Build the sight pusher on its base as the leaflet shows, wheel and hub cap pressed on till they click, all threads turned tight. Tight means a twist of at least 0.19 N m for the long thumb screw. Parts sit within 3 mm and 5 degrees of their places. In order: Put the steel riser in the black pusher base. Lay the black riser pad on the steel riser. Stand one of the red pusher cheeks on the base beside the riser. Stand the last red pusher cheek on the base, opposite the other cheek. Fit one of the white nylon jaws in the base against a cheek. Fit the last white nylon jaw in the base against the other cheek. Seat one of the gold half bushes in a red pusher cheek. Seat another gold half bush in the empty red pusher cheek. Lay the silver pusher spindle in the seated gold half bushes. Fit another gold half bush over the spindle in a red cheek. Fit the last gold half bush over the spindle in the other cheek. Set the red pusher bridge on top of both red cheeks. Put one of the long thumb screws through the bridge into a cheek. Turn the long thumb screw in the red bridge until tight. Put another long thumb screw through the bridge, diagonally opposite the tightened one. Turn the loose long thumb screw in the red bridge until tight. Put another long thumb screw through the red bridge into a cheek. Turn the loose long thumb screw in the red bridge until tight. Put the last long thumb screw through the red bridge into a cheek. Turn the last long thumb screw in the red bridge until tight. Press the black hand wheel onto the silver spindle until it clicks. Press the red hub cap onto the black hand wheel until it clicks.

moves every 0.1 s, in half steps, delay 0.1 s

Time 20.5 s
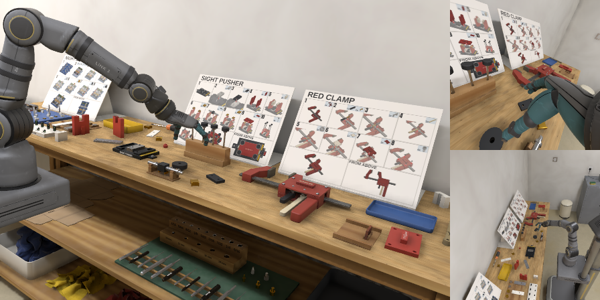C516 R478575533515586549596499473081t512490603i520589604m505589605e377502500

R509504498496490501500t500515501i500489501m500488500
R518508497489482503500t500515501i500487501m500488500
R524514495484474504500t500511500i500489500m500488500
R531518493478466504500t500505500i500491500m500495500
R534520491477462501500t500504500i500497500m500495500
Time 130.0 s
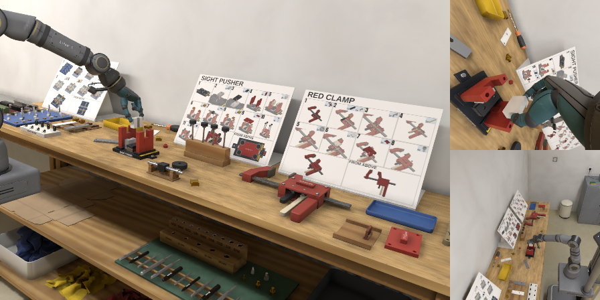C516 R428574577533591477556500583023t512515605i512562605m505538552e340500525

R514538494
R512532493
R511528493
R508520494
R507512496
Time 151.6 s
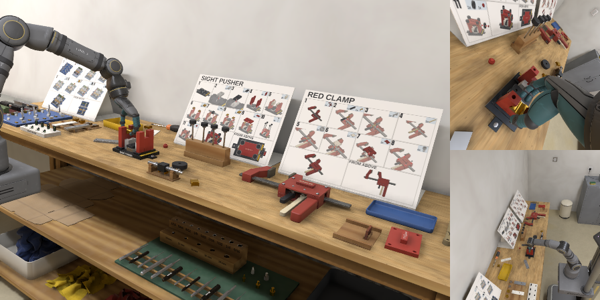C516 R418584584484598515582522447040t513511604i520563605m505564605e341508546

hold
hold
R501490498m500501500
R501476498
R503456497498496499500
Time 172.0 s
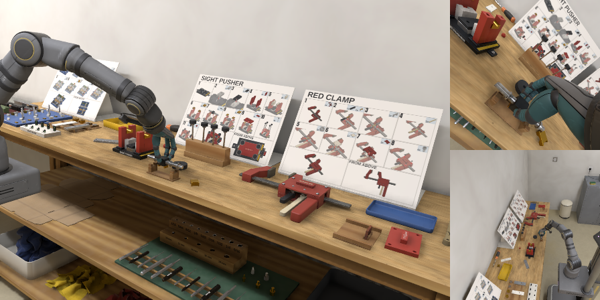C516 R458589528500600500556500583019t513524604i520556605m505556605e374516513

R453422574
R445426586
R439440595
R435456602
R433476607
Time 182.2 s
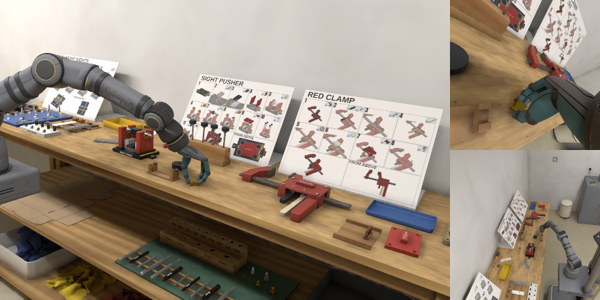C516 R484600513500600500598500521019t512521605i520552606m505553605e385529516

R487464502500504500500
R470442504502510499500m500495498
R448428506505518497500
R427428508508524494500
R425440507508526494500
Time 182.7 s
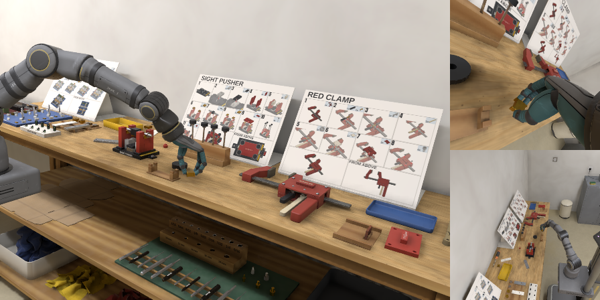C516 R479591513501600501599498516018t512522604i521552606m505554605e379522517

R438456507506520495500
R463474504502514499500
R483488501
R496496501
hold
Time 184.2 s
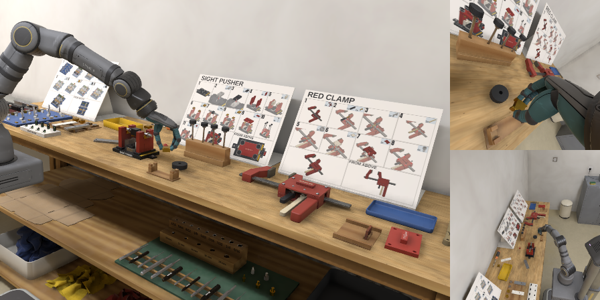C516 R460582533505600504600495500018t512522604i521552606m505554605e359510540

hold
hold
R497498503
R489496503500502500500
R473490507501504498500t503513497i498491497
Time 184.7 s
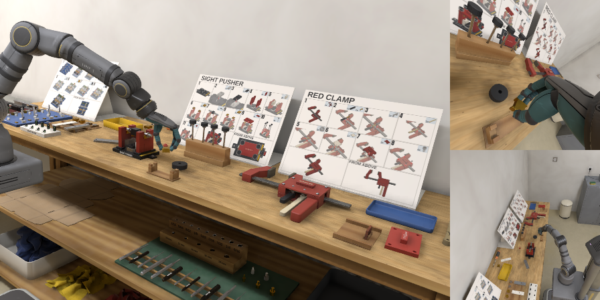C516 R460582533505600505600495500018t512522604i521552606m505554605e359510540

R446480513503510497500
R419472520503514497500
R397466530503518497500
R391468539504522495500
R406478549506526495500
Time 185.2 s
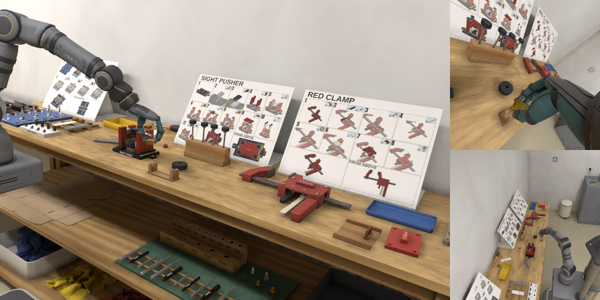C516 R443576537509599506599491489018t513522605i520552606m505553605e340502541

R426488560507528496500
R450494571506530493500
R470492587505534491500
R489488601506538487500
R505488612506542487500
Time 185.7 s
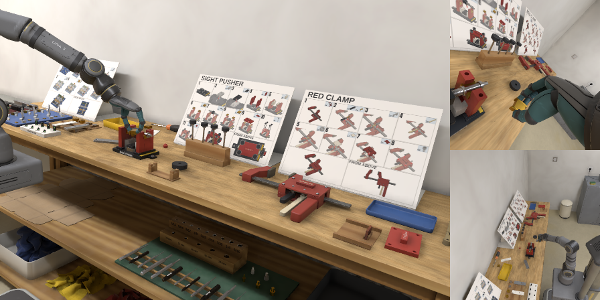C516 R432574552516598508594488468018t513522605i520552606m505553605e330499536

R513492606506540487500
R513502589503532488500
R509510563502522492500
R504514535502512494500t501514496m500496499
R502514513
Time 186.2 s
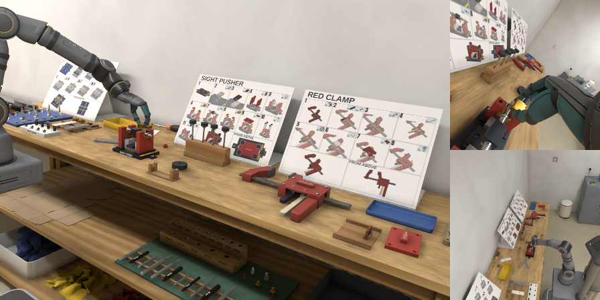C516 R434574571526597505582481446018t513522605i520552606m505553605e335501548

hold
hold
hold
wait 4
R502502501502506499500
R504504501507510498500
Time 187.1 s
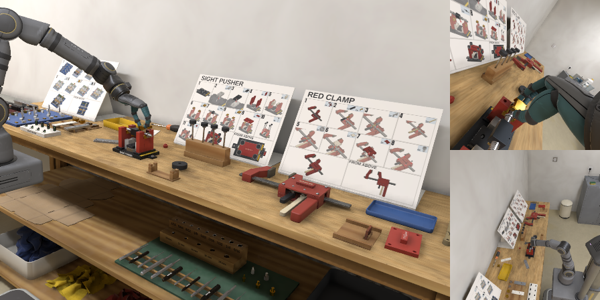C516 R434576572527596505581481445018t512522604i520552606m506554605e336502550

R506506500507514496500
R506506500507512496500
R504506499
R502504501502504499500
R502504499502500501500
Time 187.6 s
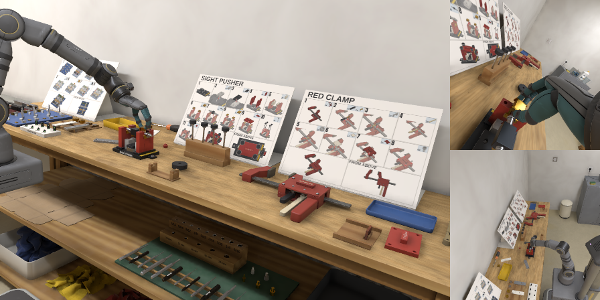C516 R435577572529595508576482437018t512522604i520552606m506554605e337502552

R502502499503500503500
R505502497506500508500
R506500495508498515500
R507500496511498518500
R507500496513498519500
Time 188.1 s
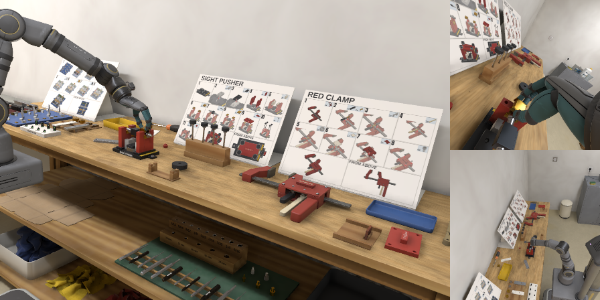C516 R435577572525596511576487437018t512522604i520552606m506554605e338503552

R505500497510498515500
R502500499506498514500
R501502498499498510500
R500502500496500507500
R500504500489500507500
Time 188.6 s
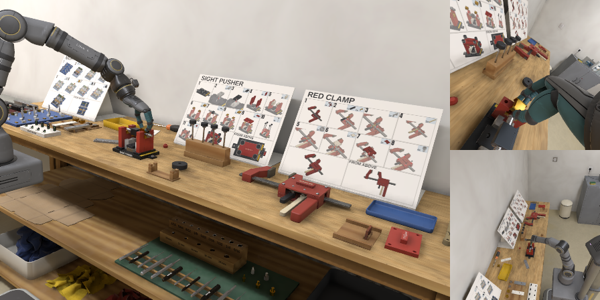C516 R436578571514598517578500437018t512522604i520552606m506554605e340503551

R501504502487500509500
R503504503484500512500
R503504503484500512500
R503504503485500510500
R501502502489500507500
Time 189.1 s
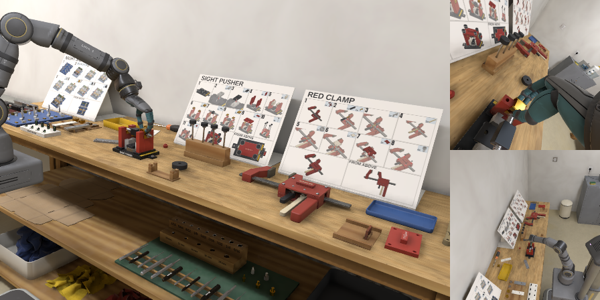C516 R436579572506600506578500437018t512522604i520552606m506554605e343505555

hold
R502500501498500501500
hold
hold
hold
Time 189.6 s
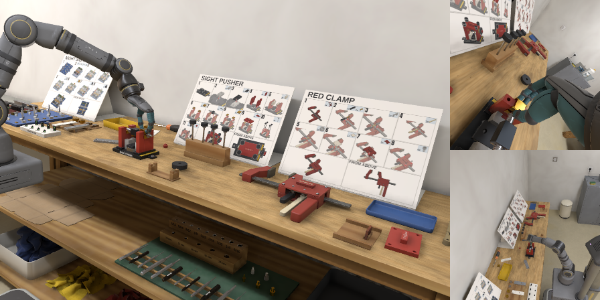C516 R436579572503600502578499438018t512522604i520552606m506554605e344506556

Rt501507499i499495499m500498500
Rt501500500i500499500m500499500
Rt500499500i500501500m500501500
R500500500t500499500i500502500m500502500
Rt500499500i500502500m500503500
Rt500498500i500503500m500503500
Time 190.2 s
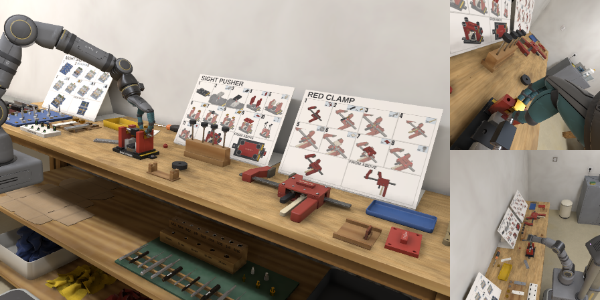C516 R436579572503600502578499438022t512520605i520554606m506555606e344506556

Rt500492499i500511499m500508499
Rt500494499i500510499
Rt500497500i500507499m500505500
hold
hold
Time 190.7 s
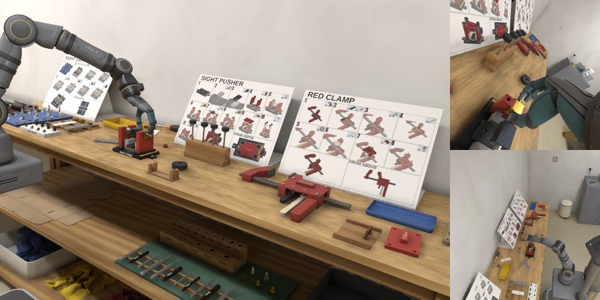C516 R436579572503600502578499438037t512514604i520564605m506563605e344506556

hold
R500490500t501498500i500502500m500502500
R501482504500498500500
R497472516500492500500
R494470534498484501500
R489476557497472503500
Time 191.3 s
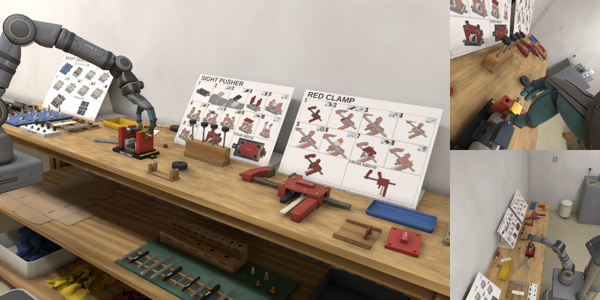C516 R436576573503600503580499440040t513513604i520566605m506566605e343505555

R488486576495464503500
R487494586495458503500
R484496589495456503500
R484496591495454503500
R484498591495454503500
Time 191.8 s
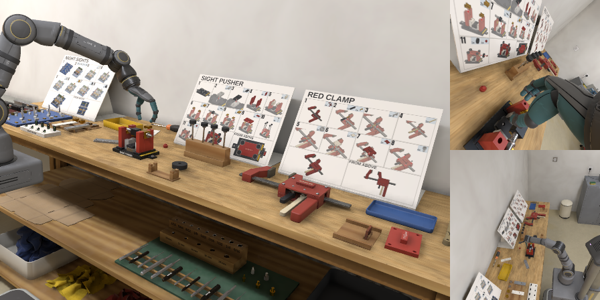C516 R433573588501600499592499462041t513513604i520566605m506566605e342506557

R485498592493456502500
R484498591493456502500
R484498591494456500500
R484500591496454501500
R484500591496454501500
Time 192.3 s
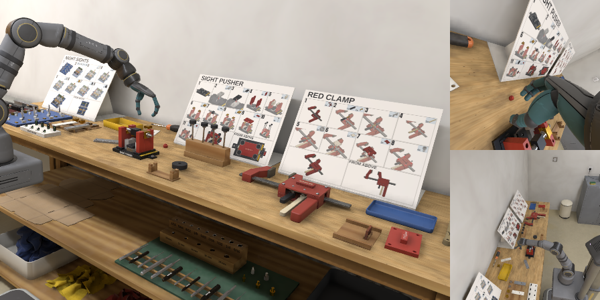C516 R429573608500600494600499496041t513513604i520566605m506566605e344508561

R484500591494456500500
R484500591494456498500
R484502591494456498500
R484506589496454499500
R484512589496456499500
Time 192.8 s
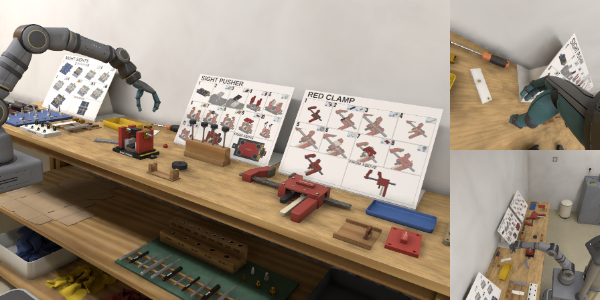C516 R426573629503599490595500530041t513513604i520566605m506566605e347512567

R484522589497456497500
R482532591495456496500
R482536591495454496500
R482538591495454496500
R484538589497454495500
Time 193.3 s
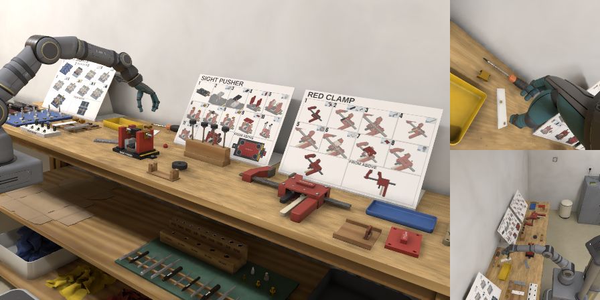C516 R422578649509599487580501561041t513513604i520566605m506566605e352521574

R485540587497456495500
R484540581497460495500
R487540571499466496500
R490534549501476498500
R496526528501484498500
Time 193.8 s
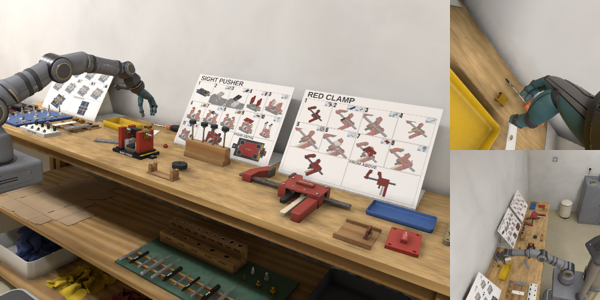C516 R419587668516598488556501583041t513513604i520566605m506566605e357536584

R499512512
hold
R500500500
hold
hold
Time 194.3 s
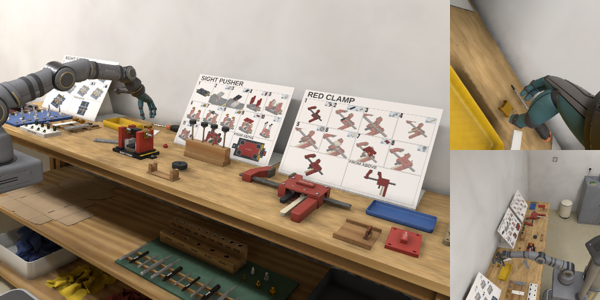C516 R418590672518598489550500587041t513513604i520566605m506566605e358542586

hold
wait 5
R501506498
R501514498
R501526496
R501532496
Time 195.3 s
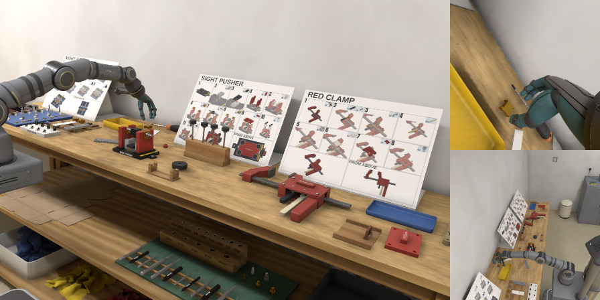C516 R418591672518598489550500587041t513513604i520566605m506566605e358541586

R501536498500498500500
R501534498
R501528498
R502518499
R502510501
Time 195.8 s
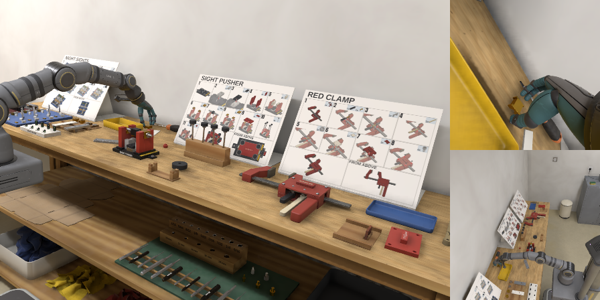C516 R418599671518598489549500587041t513513604i520566605m506566605e359542586

hold
R500500500
hold
hold
Rt500506500i500495500m500495500
hold
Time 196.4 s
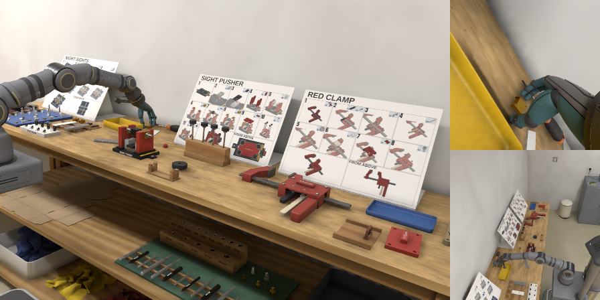C516 R418600671518598489549500587041t513513604i520566605m506566605e359543586

Ri500495500m500495500
Rt500505500i500496500m500495500
Ri500496500m500495500
Rt500504500i500496500m500495500
Rt500504500i500496500m500494500
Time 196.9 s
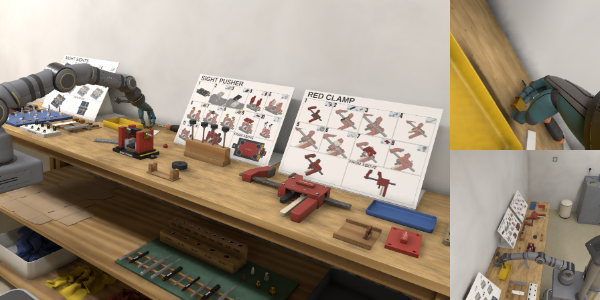C516 R418600671518598489549500587025t513520605i520558605m506557605e359543586

Rt500505500i500496500m500494500
Rt499500500i500496500m500499500
Ri500495500
Rt500506498i499499499m499496498
Rt501512497i499499499m499494498
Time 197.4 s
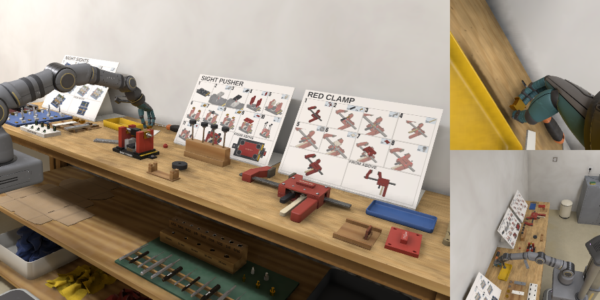C516 R418600671518598489549500587020t512521605i520554605m506554606e359543586

Rt502516496i499497499m499492498
Rt501514497i499495499
R501494498t501512497m500492497
R501486498500502500500
R500470487502506501500
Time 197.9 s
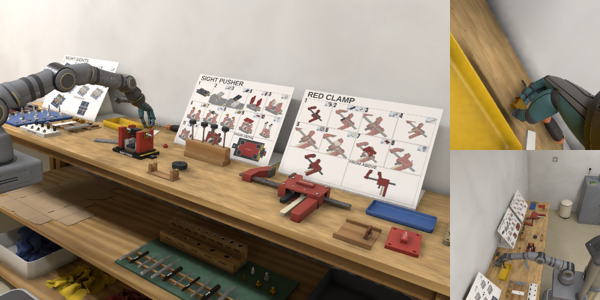C516 R418599671518598489550500587018t513523605i519555605m505554606e359542586

R499452475502514501500
R500440456504522501500
R499436441506532502500
R501436427506540500500
R501436419506544500500
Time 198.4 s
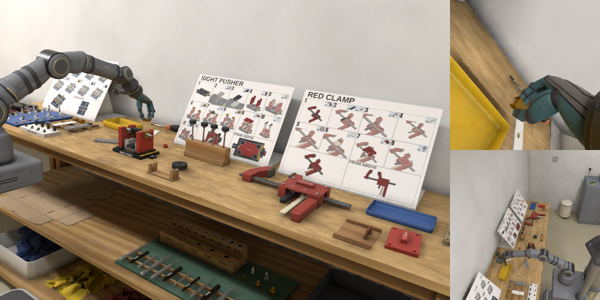C516 R418587662516598490565497576018t514523605i519555605m505553606e354527580

R500436416506544500500e461430455
R500436416506544500500e463438456
R499440418506544500500
R501448419506546500500t499512497
R501464419506546500500
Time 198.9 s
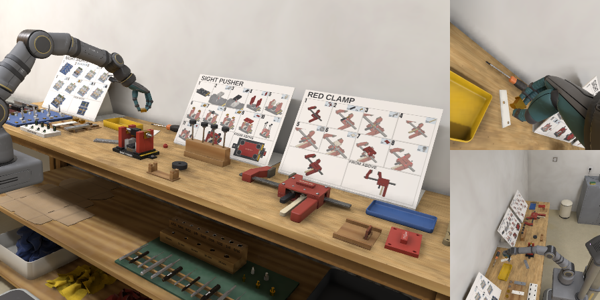C516 R418575645513599491584494553018t514523605i519555605m505553606e347515572

R501478419505546497500
R499490418505544497500
R499496418505544497500
R499498418505544497500
R500500421504544495500
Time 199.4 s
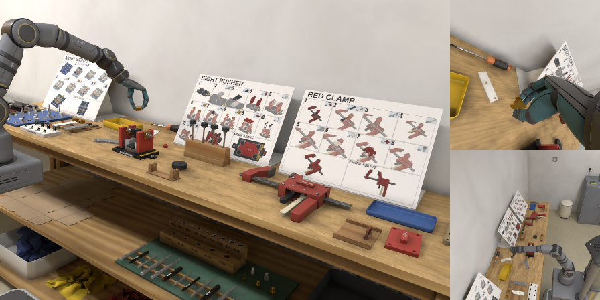C516 R417571627512599492597490521018t513523605i519554605m505553606e339508565

R498500420504544495500
R498500420504544495500
R499500418504544495500
R501500419504546495500
R500500421504544495500
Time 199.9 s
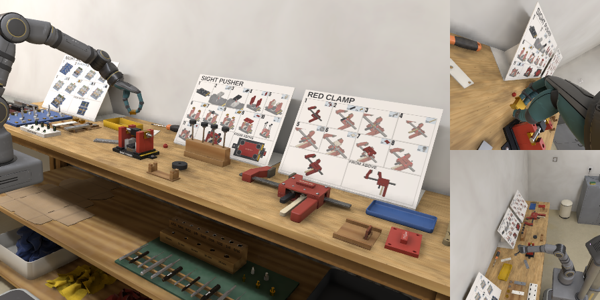C516 R417572609513599491598486487018t513523605i519554605m505553606e335504559

R500500421504544495500
R498500420502544494500
R498502420502544494500
R499506431502540494500
R500512444501532496500
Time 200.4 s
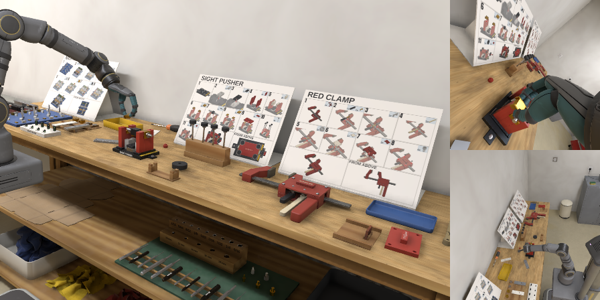C516 R416572591515598490587482454018t513523605i519554605m505553606e333503555

R501518463499520498500
R502518480498510499500
R502516492498504499500
hold
hold
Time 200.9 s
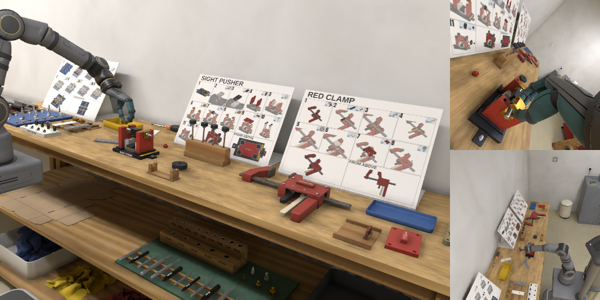C516 R416575585515598488580481444018t513523605i519554605m505553606e333503555

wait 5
R500502500500496500500
R500504500498494501500
R500506500496492501500
R502508501
R504506499
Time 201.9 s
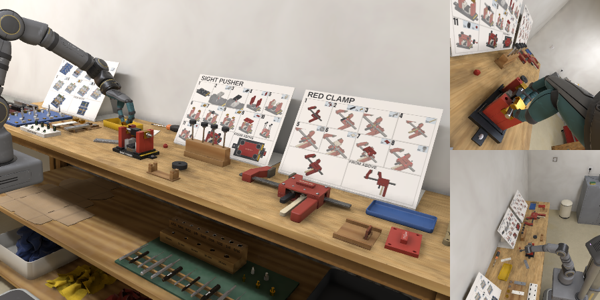C516 R416576585515598486582480447018t513523605i519554605m505553606e333503555

R505504497501498502500
R506502495506498508500
R506502495511498514500
R506500495513498519500
R507500498513498520500
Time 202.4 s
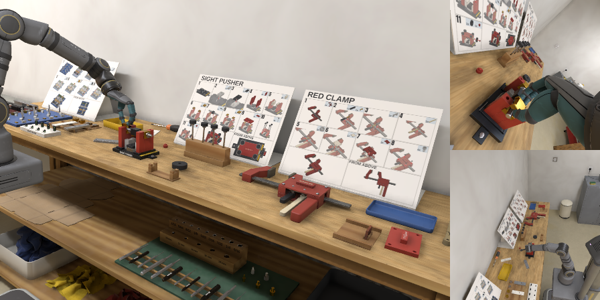C516 R417577584510599490584486448018t513523605i519554605m505553606e334503554

R505500497509498517500
R502502499506498514500
R501500498502500509500
R500500500496500507500
R502502501489500507500
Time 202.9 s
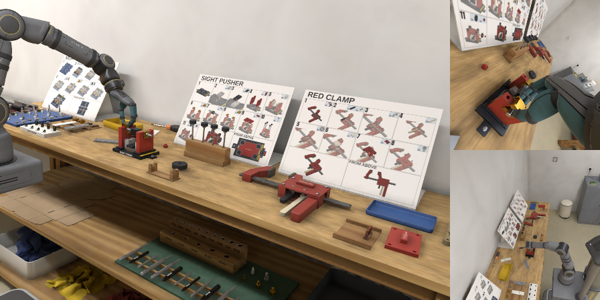C516 R417577584499600496586499448018t513523605i519554605m505553606e335503553

R503504503485500508500
R503506503485500510500
R503506503484500512500
R503504503486500511500
R501504502489500507500
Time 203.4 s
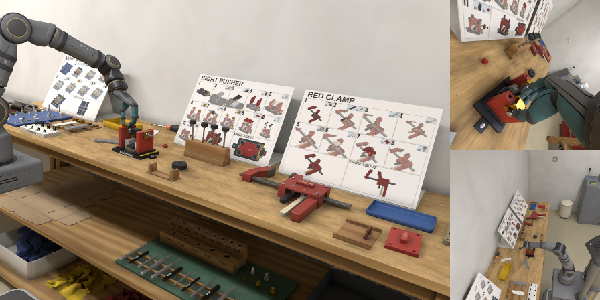C516 R417578584491599485586500448018t513523605i519554605m505553606e338505558

hold
R500500500498500501500
hold
hold
hold
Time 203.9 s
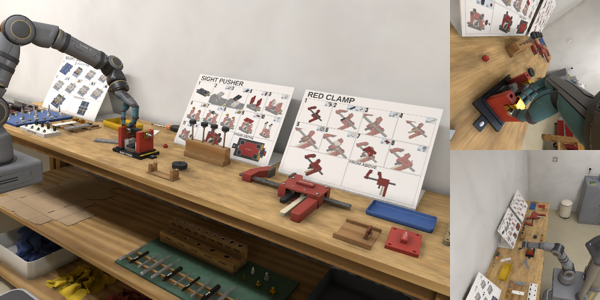C516 R417579585489598482586500448018t513523605i519554605m505553606e339506560

Rt500506498i500498499m500496498
Rt500501500i500499500m500499500
Rt500499500i500501500m500501500
Rt500499500i500502500m500502500
Rt500498500i500503500m500502500
Rt500497500i500503500m500503500
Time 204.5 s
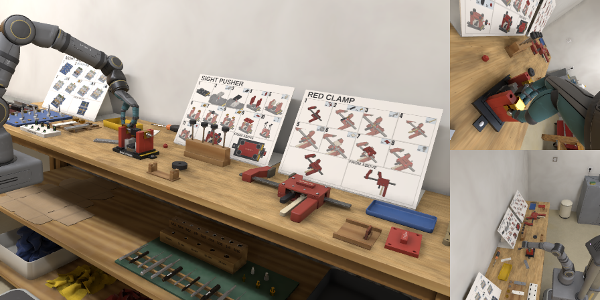C516 R417579584489598482586500448022t513521605i520556605m506555606e339506560

Rt500493499i500508500m500509499
Rt500494500i500506500
Rt500496500
hold
hold
